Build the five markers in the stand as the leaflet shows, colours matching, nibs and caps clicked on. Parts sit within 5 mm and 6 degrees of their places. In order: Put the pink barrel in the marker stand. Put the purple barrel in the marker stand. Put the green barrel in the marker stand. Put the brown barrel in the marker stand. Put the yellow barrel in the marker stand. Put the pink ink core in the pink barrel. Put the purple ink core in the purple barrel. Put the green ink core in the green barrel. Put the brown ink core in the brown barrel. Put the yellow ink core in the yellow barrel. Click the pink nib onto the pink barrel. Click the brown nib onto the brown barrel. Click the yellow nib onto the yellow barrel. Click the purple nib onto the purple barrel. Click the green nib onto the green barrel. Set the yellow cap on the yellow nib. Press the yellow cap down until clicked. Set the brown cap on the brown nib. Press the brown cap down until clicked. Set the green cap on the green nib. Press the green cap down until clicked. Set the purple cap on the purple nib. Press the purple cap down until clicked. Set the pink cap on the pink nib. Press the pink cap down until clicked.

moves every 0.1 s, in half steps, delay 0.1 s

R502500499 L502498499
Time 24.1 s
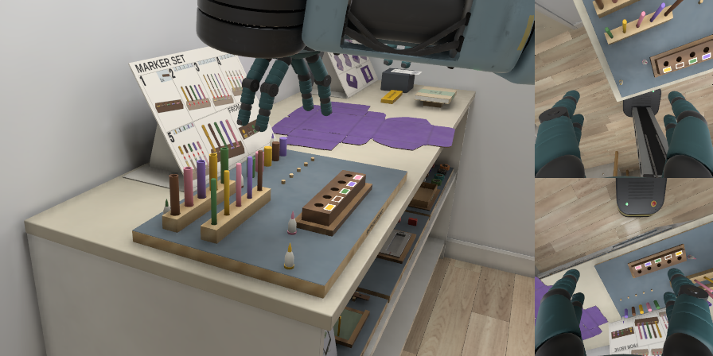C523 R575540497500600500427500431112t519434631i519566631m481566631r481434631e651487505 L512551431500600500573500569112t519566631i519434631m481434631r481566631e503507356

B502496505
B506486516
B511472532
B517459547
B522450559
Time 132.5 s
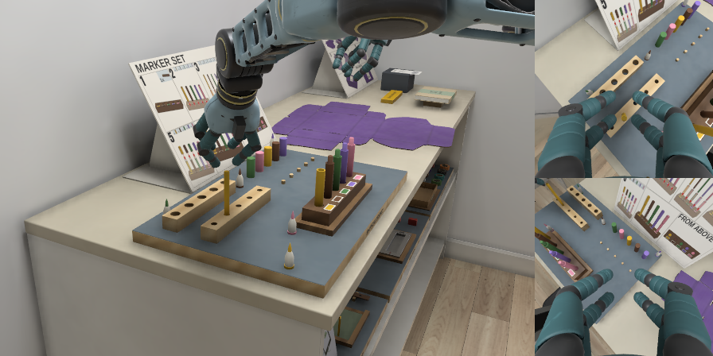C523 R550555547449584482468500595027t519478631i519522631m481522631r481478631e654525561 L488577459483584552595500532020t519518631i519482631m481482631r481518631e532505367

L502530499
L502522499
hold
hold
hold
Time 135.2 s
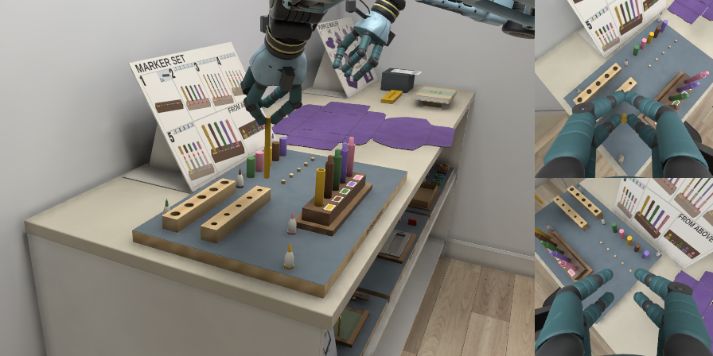C523 R550555547449584482468500595027t519478631i519522631m481522631r481478631e653525561 L509555461482584552595500532000t519507631i519495631m481489632r481511631e537493359

L620454510e515464494
L605472508t500498499e510474499
L584494507e503482505
L559510503i500504498
L533518502
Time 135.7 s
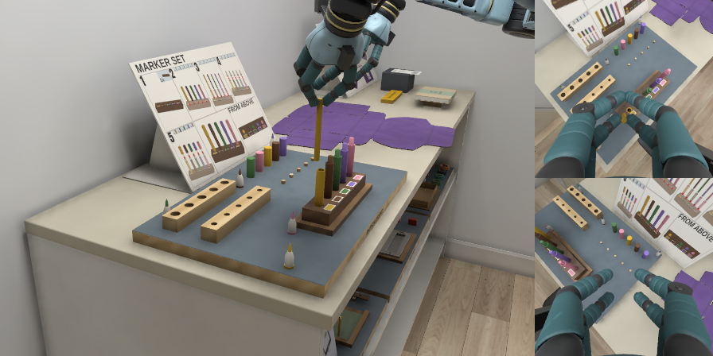C523 R550555547449584482468500595027t519478631i519522631m481522631r481478631e653525561 L529551462482584551595500532000t519508631i519495631m481489632r481511631e539488359

L516516500
L508512498
L503508497i500504498
hold
hold
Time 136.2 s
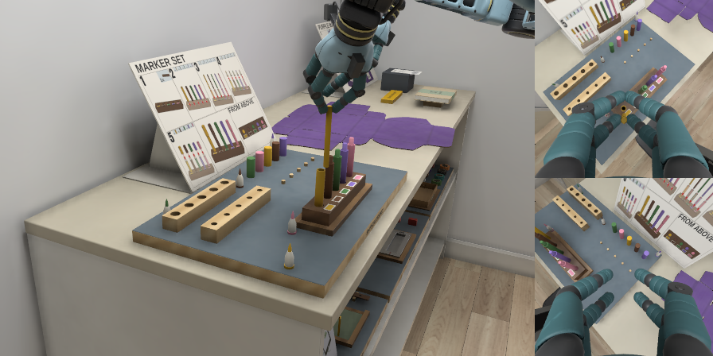C523 R550555547449584482468500595027t519478631i519522631m481522631r481478631e653525561 L530553462483584551595500532000t519508631i519495631m481489632r481511631e539489359

hold
hold
L496502509
L493504520
L492508523t500498499
L495512520
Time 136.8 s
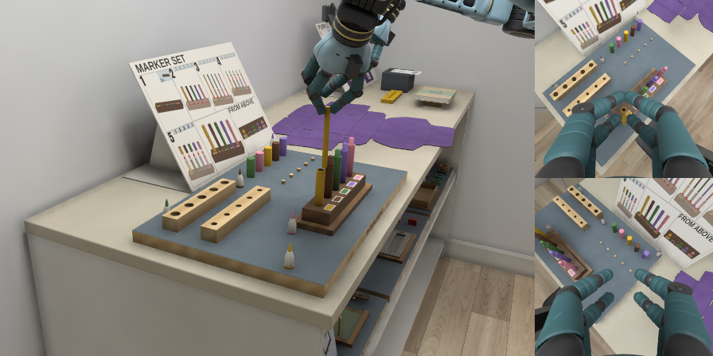C523 R550555547449584482468500595027t519478631i519522631m481522631r481478631e653525561 L529554465483584551595500532000t519508631i519495631m481489632r481511631e538488362

L497514511
L499514502
L499512498
L501512498
L501510498i500503498
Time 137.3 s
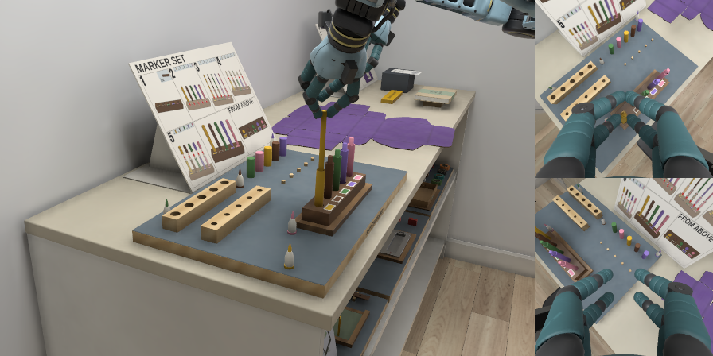C523 R550555547449584482468500595027t519478631i519522631m481522631r481478631e654525561 L528556466483584551595500532000t519508631i519495631m481489632r481511631e537489364

hold
hold
hold
hold
L501514498
L502530499
